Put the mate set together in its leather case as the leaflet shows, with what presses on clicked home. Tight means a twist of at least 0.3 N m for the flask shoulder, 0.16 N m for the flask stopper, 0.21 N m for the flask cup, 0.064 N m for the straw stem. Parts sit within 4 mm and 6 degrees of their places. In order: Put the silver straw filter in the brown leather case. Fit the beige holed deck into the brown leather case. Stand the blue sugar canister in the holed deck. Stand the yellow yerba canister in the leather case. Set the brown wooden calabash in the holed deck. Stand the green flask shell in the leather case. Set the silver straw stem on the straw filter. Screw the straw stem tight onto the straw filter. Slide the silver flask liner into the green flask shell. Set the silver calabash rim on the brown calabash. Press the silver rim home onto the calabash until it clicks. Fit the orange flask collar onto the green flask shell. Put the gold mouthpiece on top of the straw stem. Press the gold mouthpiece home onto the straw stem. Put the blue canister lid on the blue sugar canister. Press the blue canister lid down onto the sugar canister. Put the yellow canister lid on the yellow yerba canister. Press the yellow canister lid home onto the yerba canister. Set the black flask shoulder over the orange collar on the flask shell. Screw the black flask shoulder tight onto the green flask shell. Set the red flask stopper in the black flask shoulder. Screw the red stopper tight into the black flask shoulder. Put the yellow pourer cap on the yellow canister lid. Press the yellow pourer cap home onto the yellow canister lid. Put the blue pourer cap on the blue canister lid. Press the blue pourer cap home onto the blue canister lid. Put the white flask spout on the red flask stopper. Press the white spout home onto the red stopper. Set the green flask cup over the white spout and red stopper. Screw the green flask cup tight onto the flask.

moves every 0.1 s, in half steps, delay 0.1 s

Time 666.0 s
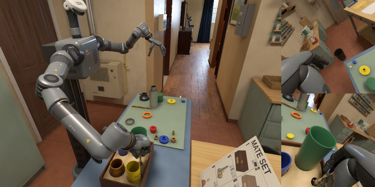C527 R490635363500600506578496562012t517531623i525558624m506560625r487540566e403561384 L526572549499600499401499512096t517513622i529394623m506393625r482393621e454569615

Ri500496500
Rt500502500i500500499m500499500
Rt501508498i500498499m500496499r500500499
Rt501509498i500498499m500496498r500500497
Ri500497499
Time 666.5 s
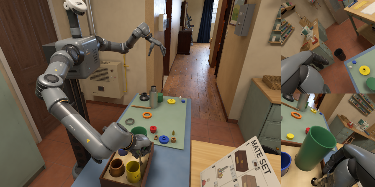C527 R490635363500600506578497562009t517533623i524556624m506560624r487540566e403561384 L526572549499600499401499512096t517513622i529394623m506393625r482393621e454569615

Rt501509497i500495498m500496498r500500497
R502498501t501510497m500495498r500500497
Rt501510497r500500497
Rt501511497i500495499m500494498r500500497
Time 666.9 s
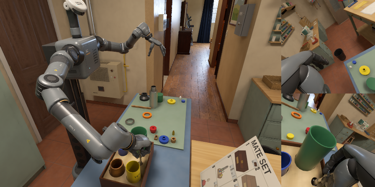C527 R490635363500600506578497562007t517534623i524555624m506560624r487540562e403561384 L526572549499600499401499512096t517513622i529394623m506393625r482393621e454569615

Rr500500497
Rt502512496i500494498m500493497
R497498501499518502500t502513496i499493498m500492497r500501498
R493498501498562504500
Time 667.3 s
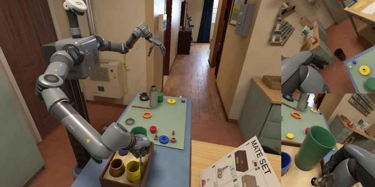C527 R491635363500600506581497558006t516534623i524554624m506559624r487540558e401560384 L526572549499600499401499512096t517513622i529394623m506393625r482393621e454569615

R490498502498592504500t502514496r500501499
R493496506498586504500t502516495i499493497m500491496r500501499
R500498504501574503500r500502499
R505498502501564503500t502518494i499492497m500490496
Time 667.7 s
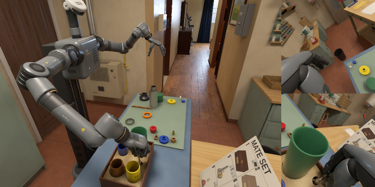C527 R489635364499600505600501499006t516534623i524554624m506559624r487542557e392546382 L525572549499600499401499512096t517513622i529394623m506393625r482393621e454569615

R506498501499540502500
R504498500t502514496i500494498m500492497
Rt501505499i500498500m500497499
R500500500t501500500i500501500m500500499
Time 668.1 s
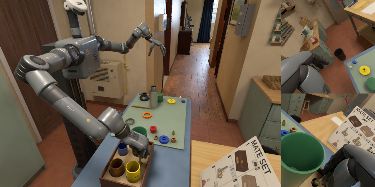C527 R490635364499600505598502481006t515534623i524553624m506559625r486543556e393542382 L526572549499600499401499512096t517513622i529394623m506393625r482393621e454569615

Rt501499500i500502500m500501500
R500502500500498500500t501499500i500503500m500502500
R498500499500476500500t500498500i500503500m500502500
R495498496501450498500t500495500i501507500m500505500r500499501
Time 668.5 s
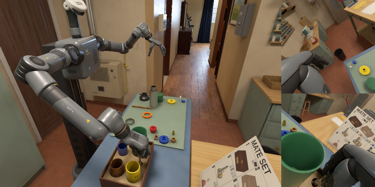C527 R490635364499600505599502489011t516531624i524556624m506562625r486543556e393544382 L526572549499600499401499512096t517513622i529394623m506393625r482393621e454569615

R494498493502436496500t501493500i501511500m500506500r500499505e496554498 Le500502500
R496498494500422496500t501496500r500499505
R500500496500404496500r500499505
R506500501500418496500i500502501r500499505
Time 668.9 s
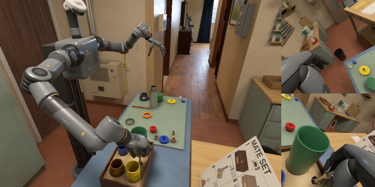C527 R489634363500600505588498547025t516526624i525566624m506568625r487542562e398558383 L525572549499600499401500512096t517513622i529394623m506393625r482393621e454569615

R506500505501460498500r500499505
R503500503499490502500t500506500i500496500m500494500
Ri499494500
R497500501t500505500i499494500m500494500
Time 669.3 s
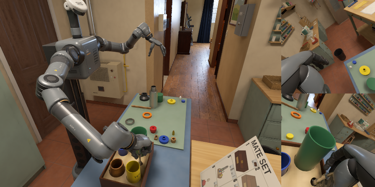C527 R490635363499600505578497562018t516529624i525564625m506563625r487541566e403562384 L526572549499600499401499512096t517513622i529394623m506393625r482393621e454569615

Rt501500500i499494500m500494500
Ri499494500m500494500
Rt500499500i499494500m500494500
Ri499493500m500494500
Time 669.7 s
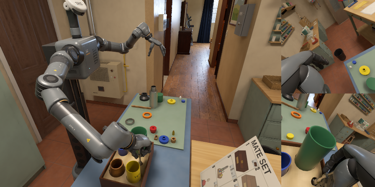C527 R491635363499600505579498562011t517529624i524557625m506557625r487541566e403562384 L526572549499600499401499512096t517513622i529394623m506393625r482393621e454569615

Rt500504499i500497499m500498499
Rt501513497i500495497m500497497r500500498
Rt502520494i500493496m500494496r500500497
Rt502520494i499491496m500492496
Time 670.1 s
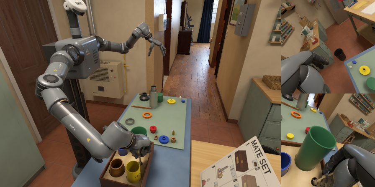C527 R490635363499600505579498562007t517531623i524555625m506555624r487541565e403562384 L526572549499600499401499512096t517513622i529394623m506393625r482393621e454569615

R502498501500516500500t503527490i499486494m500488494r500500497
R504500502500548500500t504531486i499483492m500485492r500500497
R503500503500552500500t505532486i499482492m500484491r500500497
R501498503500526500500m500483491r500500497
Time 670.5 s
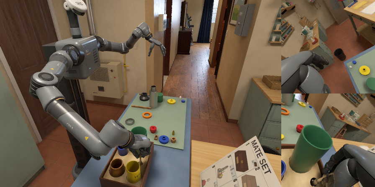C527 R491635363500600505592498540005t515533623i524554624m506556625r487541561e397557383 L526572549499600499401499512096t517513622i529394623m506393625r482393621e454569615

R502500501t503517495i499491497m500491496r500500499
Rt501500500i500501500m500499500r500500502
R502502501t501499500m500501500
Rt501499500i500502500m500501500
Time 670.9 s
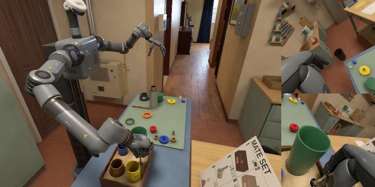C527 R491635364500600505593498537009t514530624i524555625m506557625r487541562e396557383 L526572549499600499401499512096t517513622i529394623m506393625r482393621e454569615

R498500499500482500500t501499500i500502500m500502500
R495498498501450498500t500498500i500503500m500503500
R495498498501446498500t501493500i501512500m500511499r500500502
R498500499500472500500t501494500i501512499r500500503
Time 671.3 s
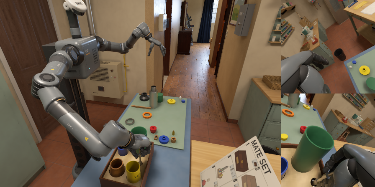C527 R491635363500600505579497561017t515527624i525561625m506562625r487541563e402562384 L526572549499600499401499512096t517513622i529394623m506393625r482393621e454569615

Rt502507500i500496500m500495500r500500504
R499500502t501508500i500496500m500495500
Rt501507500m500495500
Rt500506500i500495500m500494500
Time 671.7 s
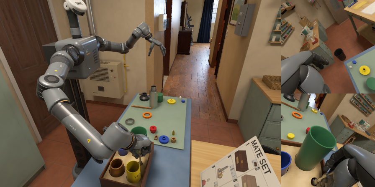C527 R491635363500600505577497563013t517531624i525561625m506561625r487541566e403562384 L526572549499600499401499512096t517513622i529394623m506393625r482393621e454569615

Rt500500499i500496500m500495500
Rt500499500i500495500m500499500
Rt500503500i500499500m500498499
Rt501516496i500494498m500493497r500500499
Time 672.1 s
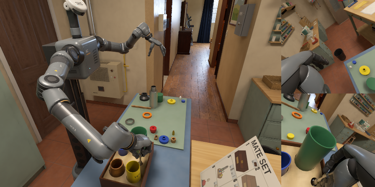C527 R491635363500600505578497563010t517531624i524558625m506558625r487541566e403562384 L526572549499600499401499512096t517513622i529394623m506393625r482393621e454569615

Rt503526491i499490496m500488495r500500497
Rt503526490i499489495m500488494
Ri499489495m500487493r500500497
R499500502500512500500i499489496r500500497
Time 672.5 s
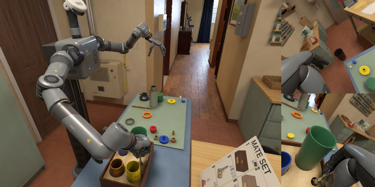C527 R491635363500600505578497563006t516534624i524557624m506557625r487541564e403562384 L526572549499600499401499512096t517513622i529394623m506393625r482393621e454569615

R497500501500534500500m500487494r500500497
R496500500499550502500r500500497
R496500498501554503500t505526489m500486493r500500497
R498500499502554501500t506529488i499488495m500484492
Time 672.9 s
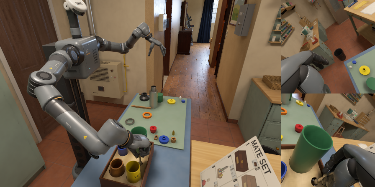C527 R490635363500600506594498535006t514534623i524556624m506558625r487541559e395556382 L525572549499600499401499512096t517513622i529394623m506393625r482393621e454569615

R500500500499554502500t507528488i499489495r500501498
R502500501499542502500t507524490i499491496m500486493
Rr500501499
R502498501500504500500t508528488i499490496m500484492r500501499
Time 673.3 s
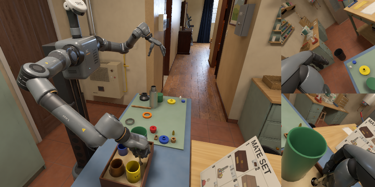C527 R490635364500600505600499507006t514534623i524555624m506558625r487542557e392549382 L526572549499600499401499512096t517513622i529394623m506393625r482393621e454569615

Rt509531486i499488495m500483491r500501499
Rt510534484i499487494m500481490
R500498500
hold
R500498500501510503500
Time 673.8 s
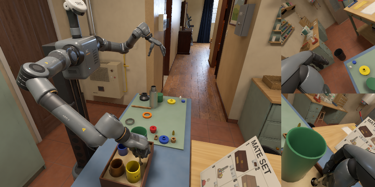C527 R490635364500600505600499507005t514535623i524555624m506558625r486543556e392549382 L526572549499600499401499512096t517513622i529394623m506393625r482393621e454569615

R500498500501528503500
R500498500499530502500
hold
Rt512534484i499488495
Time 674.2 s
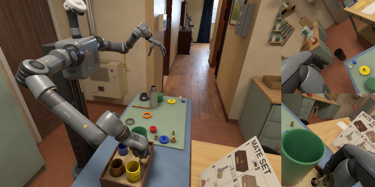C527 R490635364500600505600501491005t513535623i524554623m506558625r486543556e392546382 L526572549499600499401499512096t517513622i529394623m506393625r482393621e454569615

hold
hold
R498498499t507518494i499494497m500490495
R498498499501502503500t499500500i500500499m500499500
Rt500499500i500501500m500501500
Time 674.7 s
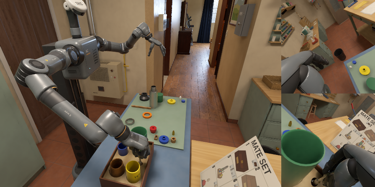C527 R490635364499600506600502491007t512533623i524555623m506559625r486543556e392546382 L526572549499600499401499512096t517513622i529394623m506393625r482393621e454569615

R499498497500496500500t500499500i500502500m500501500
R496498498501464498500t501499499i500502500m500502499e496536498
R496496498500430496500t501498500i500503500m500502500
R497498497500412496500t502493499i501510500m500508499r500499504
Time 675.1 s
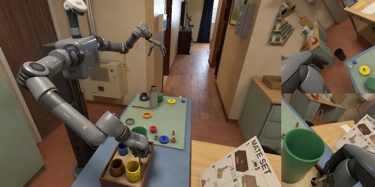C527 R490634363499600506598500518012t512531623i525558624m506561625r486543556e393552382 L526572549499600499401499512096t517513622i529394623m506393625r482393621e454569615

R501500498502404496500t503494500i501512500r500499505
R505500502502430496500i501509501r500499505
R506500505501470498500t503502501i500503501m500499500r500498507
R500500504t502506501i500498501m500495500
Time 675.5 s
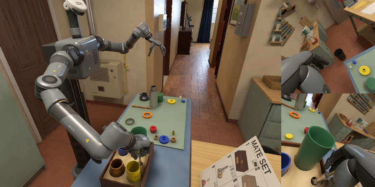C527 R491634363499600506578497562026t516526623i526569624m506568625r487541563e403563384 L526572549499600499401499512096t517513622i529394623m506393625r482393621e454569615

R497500503i500496500
Rt500501500i500495500m500495500
Ri499495500m500495500
R503502499i500495500m500495500
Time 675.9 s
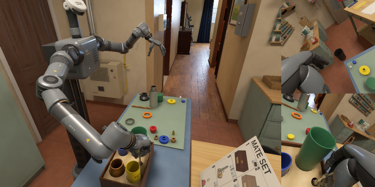C527 R490634363499600506578497562017t517529624i525565625m506562625r487540567e403563384 L525572549499600499401499512096t517513622i529394623m506393625r482393621e454569615

Ri499495500m500495500
Ri499494500m500495500
Ri499494500m500495500
Ri499494500m500495500
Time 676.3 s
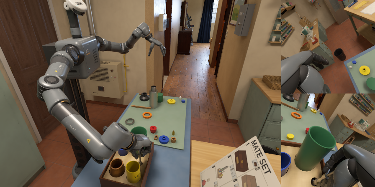C527 R490634363499600506578497562011t516528624i524557625m506555625r487540567e403563384 L526572549499600499401499512096t517513622i529394623m506393625r482393621e454569615

Rt500503499m500499499
Rt502517495i499493497m500494496r500501498
Rt503529489i499488494m500489493r500500497
R504500502499522502500t504534486i499485492m500486492r500500497
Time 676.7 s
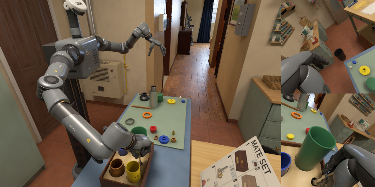C527 R490635363499600506578497562007t516531623i524555625m506553624r487540565e403563384 L526572549499600499401499512096t517513622i529394623m506393625r482393621e454569615

R507502503499548502500i499484492r500500497
R505500502497542501500m500485492r500500497
Rt508532486i499485493r500500497
Rm500484491r500500497
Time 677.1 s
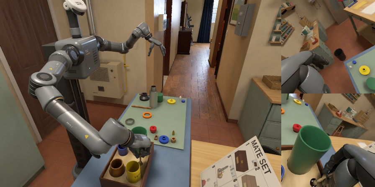C527 R491635363499600505591499541006t513532623i524553624m506554624r487540561e397559383 L525572549499600499401499512096t517513622i529394623m506393625r482393621e454569615

hold
Rr500501497
hold
R501500503502506501500
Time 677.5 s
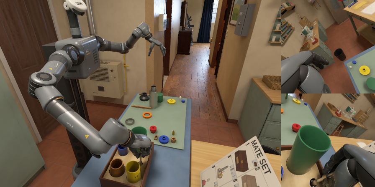C527 R492635363499600505591499541005t513532623i524554624m506554624r487541558e397559383 L526572549499600499401499512096t517513622i529394623m506393625r482393621e454569615

R503502503503518499500t510532487r500501499
R504502502501524498500
R502502501500516500500
hold
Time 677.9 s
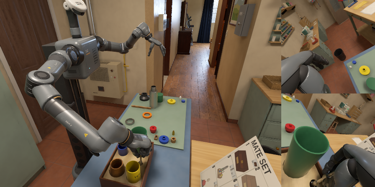C527 R492635364500600506596498529005t513532623i524553624m506554624r487542557e395557383 L525572549499600499401499512096t517513622i529394623m506393625r482393621e454569615

hold
R501502498501514503500t512532486m500483490r500501500
R501502498501524503500
R501502498500518500500
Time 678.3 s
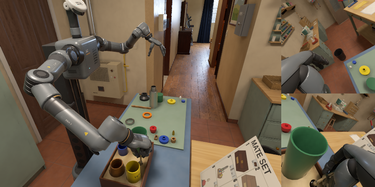C527 R492635364499600506598500521005t513532623i524553624m506554624r486543557e395555382 L526572549499600499401499512096t517513622i529394623m506393625r482393621e454569615

hold
hold
hold
R496502500497476501500t514532486
R489504504494454499500
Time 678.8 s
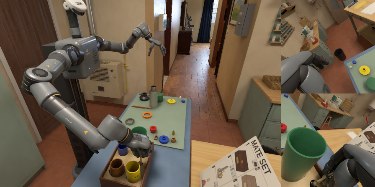C527 R492635364499600506598499521005t512532622i524553624m506554624r486543557e395555382 L525572549499600499401499512096t517513622i529394623m506393625r482393621e454569615

R493506506494466499500
R497508507494488499500t509525491i499488495m500488493
R498506505t502509498i500496498m500496498
R497504501t498500500i500500499m500501500
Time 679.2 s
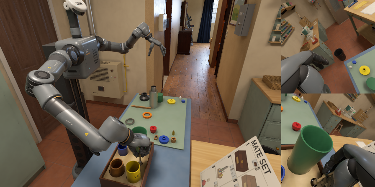C527 R491635365500600501591500540006t516532623i524555624m506553624r486543557e395557383 L525572549499600499401499512096t517513622i529394623m506393625r482393621e454569615

R500504500t498499500i500501500m500502500
Rt499499499i500501500m500502500
Rt500498499i500502500m500503500
Rt500495500i501507500m500507500r500499501
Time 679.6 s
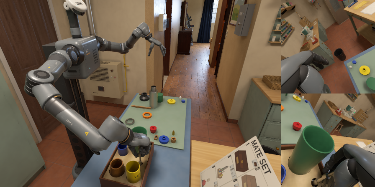C527 R491635365499600501592500540011t514529623i524557624m506556624r486543557e395557383 L526572549499600499401499512096t517513622i529394623m506393625r482393621e454569615

Rt502493500i501512500m500512500r500499505
R500498500t502496501i501509501m500509501r500497506
R500494500t502501500m500505500r500498507
R500478500m500501500r500499505
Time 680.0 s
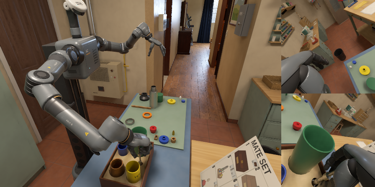C527 R491635365499600501592500540027t516523623i525567624m506567624r487541561e395557383 L526572549499600499401499512096t517513622i529394623m506393625r482393621e454569615

R500458500t501502501
R500432500t500501501r500500502
R500416504t500497500i500503499m500503500
R504422526500496500500t500491500i501508500m500509500
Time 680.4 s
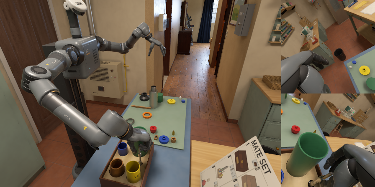C527 R491624365500600501592500540026t517526624i525568625m506568624r487540566e393547382 L526572549499600499401499512096t517513622i529394623m506393625r482393621e454569615

R508440554500492500500t500487500i501512500m500513500
R515460579502486501500
R519474599502480501500
R521484613500478500500i500502500
